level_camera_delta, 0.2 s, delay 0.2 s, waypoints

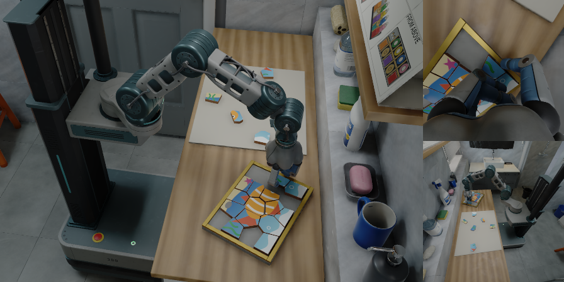R 225 992 852, 5 99 9, 85 0 -53, 0, tips 0 22 127, 33 0 158, 0 -18 94, -32 0 158. Base. Camera 1047, 1 71 71, 100 -2 0

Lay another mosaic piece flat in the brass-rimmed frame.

R505489521500500500500t500506494i500500500m500495499r500500500 B500500500
